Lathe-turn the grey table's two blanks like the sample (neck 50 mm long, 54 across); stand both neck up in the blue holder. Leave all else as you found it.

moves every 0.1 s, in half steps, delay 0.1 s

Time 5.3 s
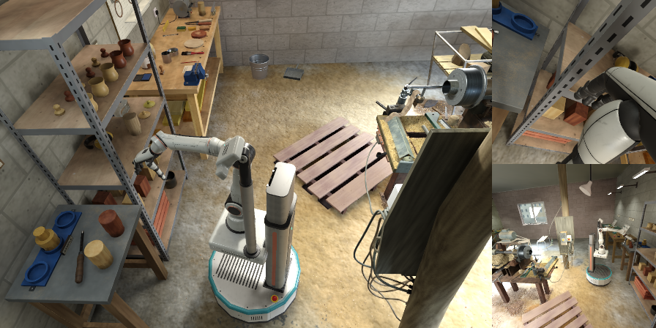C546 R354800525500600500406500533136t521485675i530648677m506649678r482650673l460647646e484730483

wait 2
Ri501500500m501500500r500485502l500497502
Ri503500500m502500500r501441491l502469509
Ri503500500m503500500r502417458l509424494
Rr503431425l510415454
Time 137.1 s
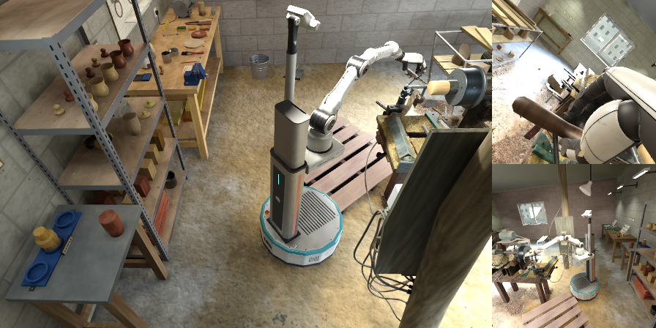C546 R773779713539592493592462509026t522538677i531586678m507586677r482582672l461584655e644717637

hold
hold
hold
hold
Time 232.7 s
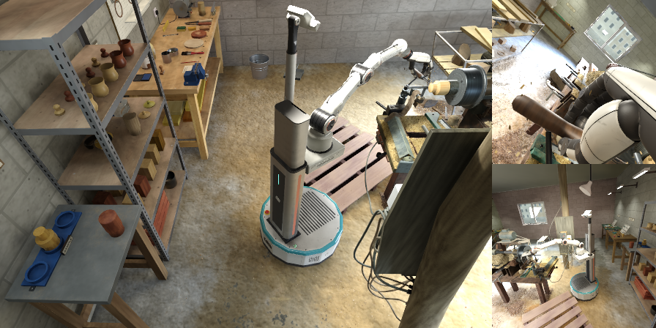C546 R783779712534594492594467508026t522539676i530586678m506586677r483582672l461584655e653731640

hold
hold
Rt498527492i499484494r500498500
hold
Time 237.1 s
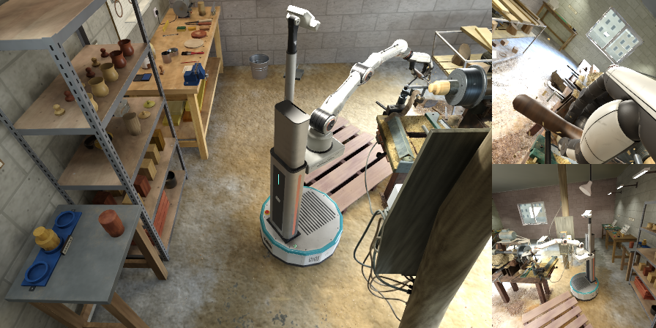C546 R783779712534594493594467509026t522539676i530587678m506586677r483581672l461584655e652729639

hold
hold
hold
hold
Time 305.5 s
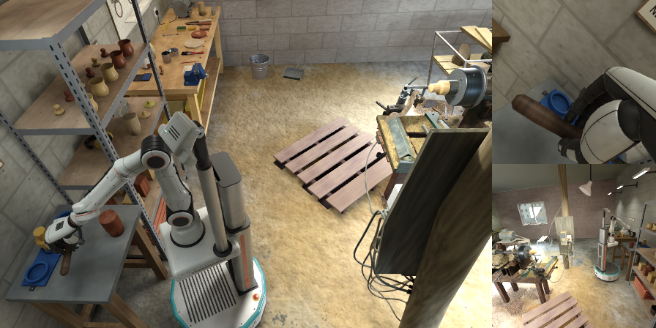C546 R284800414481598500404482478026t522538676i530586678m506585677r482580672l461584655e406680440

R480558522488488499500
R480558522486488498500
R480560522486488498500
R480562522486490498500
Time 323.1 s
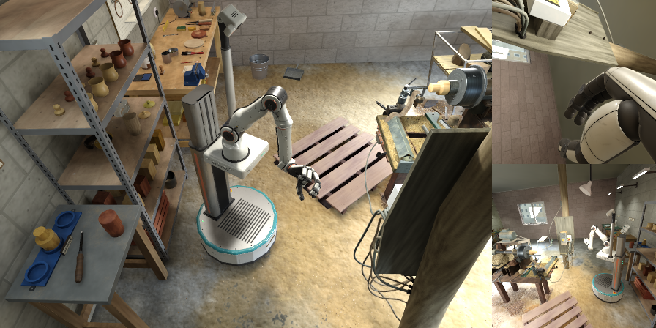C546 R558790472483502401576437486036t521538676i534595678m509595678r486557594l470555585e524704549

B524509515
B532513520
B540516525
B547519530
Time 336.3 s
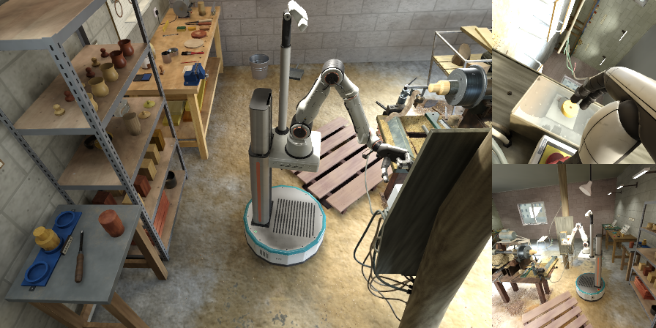C546 R674787488492516402600496491115t521498676i534634678m509634678r486557594l470556585e592685568

R515502503510494466500
R515500503510492466500
R514500502510492466500
R513502503511492468500
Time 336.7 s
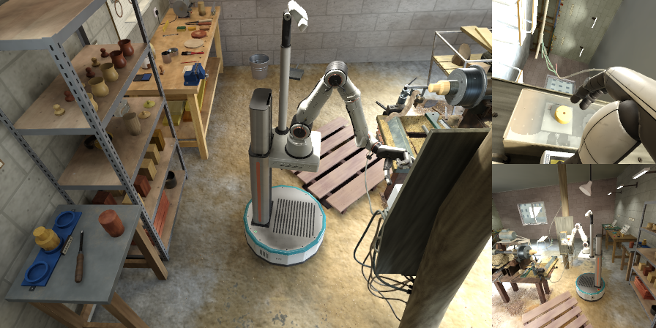C546 R679788489504525403594467495115t521498676i534634678m509634678r486557594l470556585e597687566

R513502503513492469500
R513502503513490469500
R514500502513490469500
R514502502513488469500
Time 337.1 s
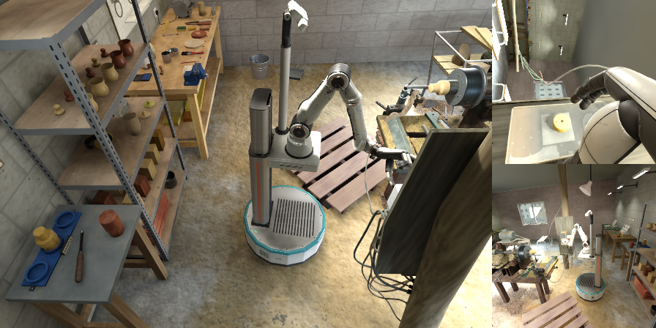C546 R682789490516531406585448497115t521498676i534634678m509634678r486557594l470556585e599688564

R512502501515488468500
R512504501516488469500
R512502501517488471500
R512502501517486471500
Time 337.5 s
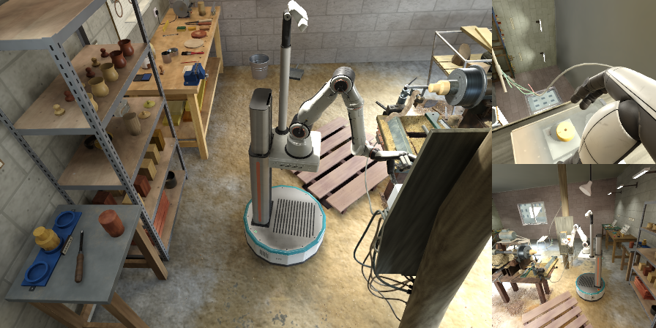C546 R687790491535537414568427496115t521498676i534634678m509634678r486557594l470556585e604691559

R512500501517486471500
R513502498518486473500
R513502498518486473500
R511504499520484472500
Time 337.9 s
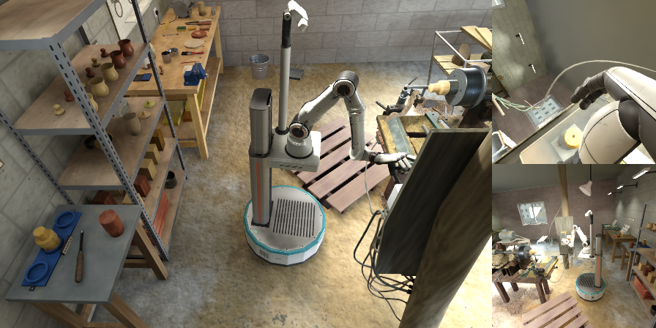C546 R691790491551539424552415492115t521498676i534634678m509634678r486557594l470556585e607695554

R512502501520484474500
R511502499520484474500
R511502499519484475500
R511504499520482477500
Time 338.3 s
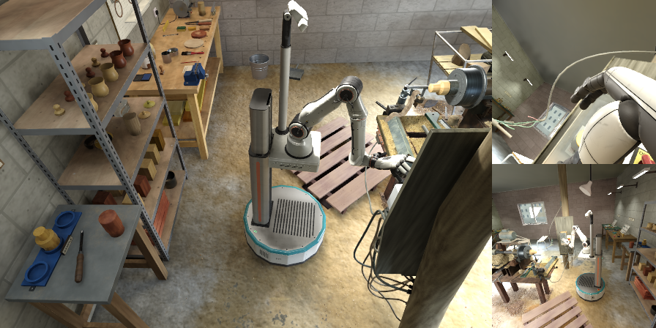C546 R695791492568538437536408483115t521498676i534634678m509634678r486557594l470556585e610699548

R511504499517484480500
R508502498512488483500
R503500501508494489500
hold
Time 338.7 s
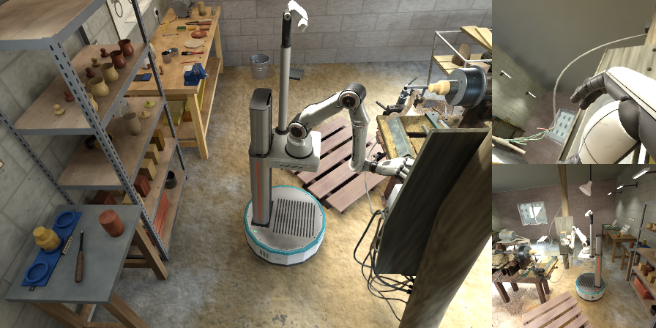C546 R698792492579534449525406476115t521498676i534634678m509634678r486557594l470556585e613702544

R498498501
hold
hold
hold
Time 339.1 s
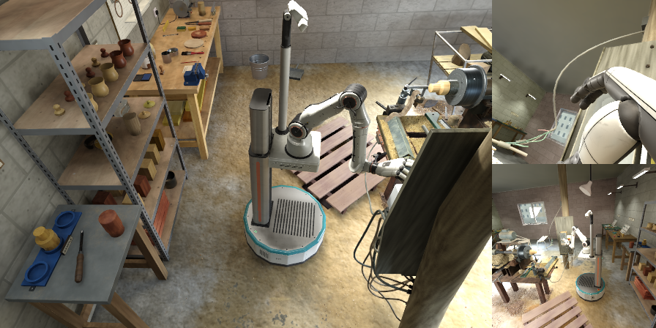C546 R698792492579534450524406475115t521498676i534634678m509634678r486557594l470556585e613702544

hold
B500500502
B502499508
B505497519
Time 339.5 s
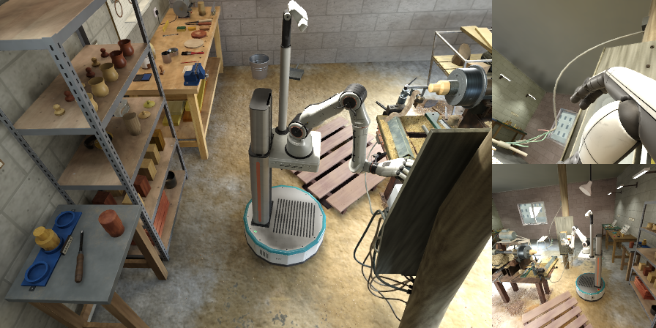C546 R698792492579534450524406475115t521498676i534634678m509634678r486557594l470556585e613702544

B508496531
B510495541
B512494551
B514493560
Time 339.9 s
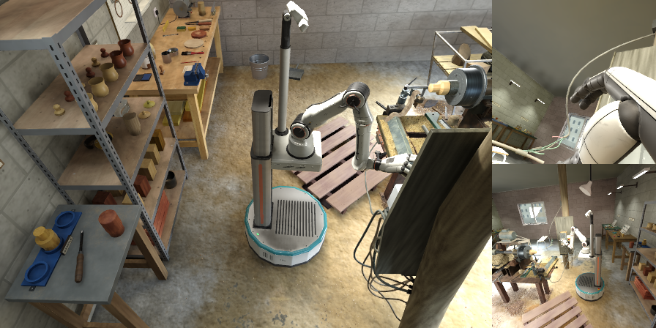C546 R710792506584534458527406478115t521498676i534634678m509634678r486557594l470556585e621702549

B516492567
B517492572
B518492575
B518491576
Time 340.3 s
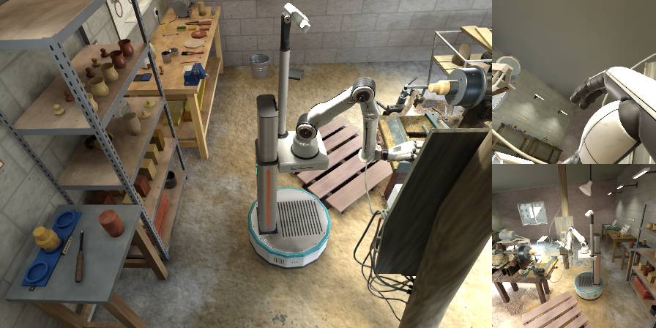C546 R726792532590534474530406483115t521498676i534634678m509634678r486557594l470556585e629702558

B519491577
B519491576
R498498501 B517492572
B516493568
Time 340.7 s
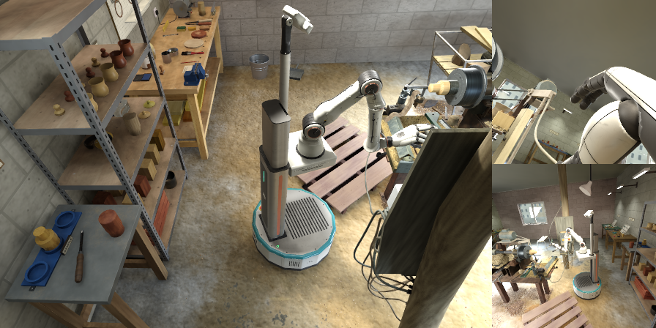C546 R741792574594534498534406492115t521498676i534634678m509634678r486557594l470556585e642702576

B514493560
B513494553
B510495543
B508496533
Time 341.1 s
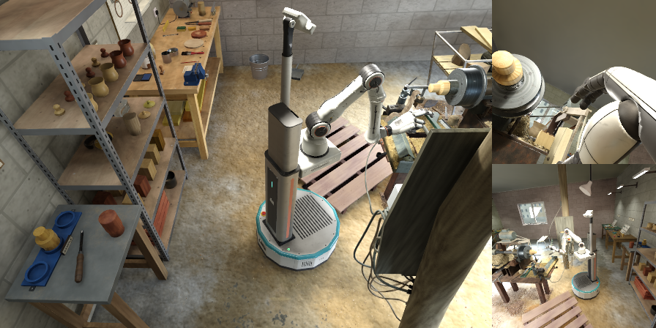C546 R744792604593534515535406498115t521498676i534634678m509634678r486557594l470556585e646702588

B505497522
B502499511
hold
hold
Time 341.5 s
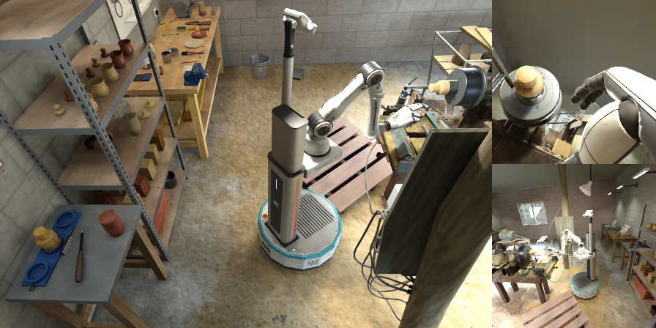C546 R744792614592534520535406500115t521498676i534634678m509634678r486557594l470556585e647702591

hold
hold
hold
R512490505507496496500
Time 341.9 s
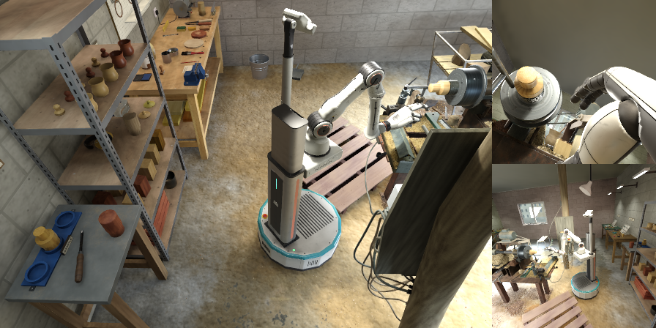C546 R743792614592534520535406500115t521498676i534634678m509634678r486557594l470556585e646702591

R526482511513492491500
R539478516519488488500
R548474518522484486500
R551470521523482484500
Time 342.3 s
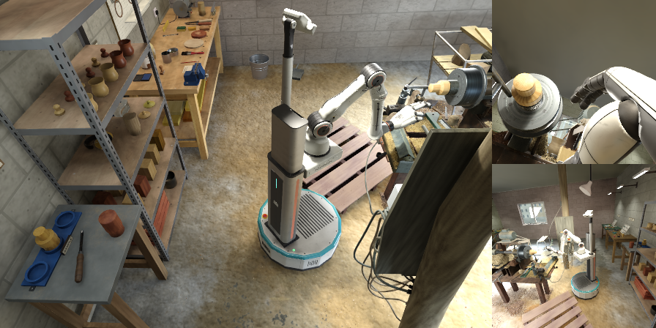C546 R749789617592527528530405493115t521498676i534634678m509634678r486557594l470556585e650705590

R551470521523482484500
R551472521522480482500
R553472520521478480500
R552472518520478481500
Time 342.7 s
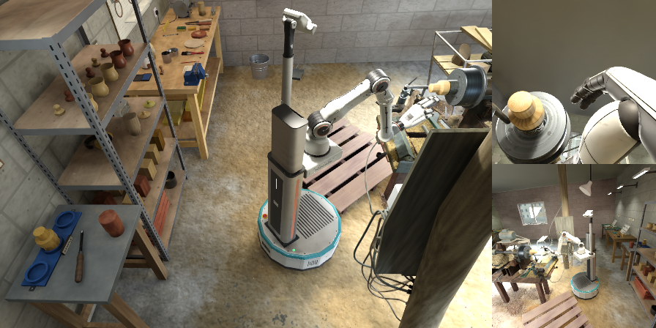C546 R761782623589509544520404480115t521498676i534634678m509634678r486557594l470556585e658714590

R550472519519480479500
R546476519516480478500
R543478519514480479500
R537480515511482481500
